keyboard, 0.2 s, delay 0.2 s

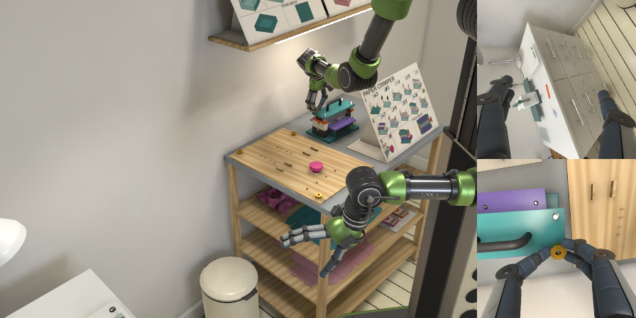R 287 860 1780, -4 100 -3, -77 -5 -64, 15, tips 0 -16 144, 12 15 146, -12 17 146. L 121 798 825, -76 64 -1, 64 76 1, 126, tips 0 75 145, 12 -74 147, -12 -74 147. Base. Camera 996, -3 52 85, 100 6 0

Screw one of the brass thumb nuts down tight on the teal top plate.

R> a1 s1 e22 x15
